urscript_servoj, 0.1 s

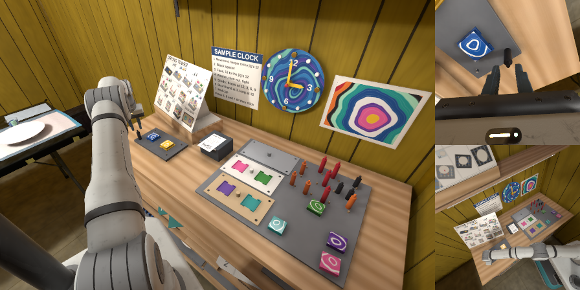R joints -72 67 44 0 59 -2, 304 746 94, 6 18 -98, -96 28 0, 26. Torso joints 557. Camera 114 -206 660, 46 63 -63, 79 -61 -4
servoj([-1.2548, 1.1696, 0.7596, 0.0010, 1.0234, -0.0300])
rq_move(195)
set_torso([0.557])

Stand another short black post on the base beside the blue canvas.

servoj([-1.2140, 1.0368, 0.9633, 0.0166, 0.9457, -0.0783])
rq_move(186)
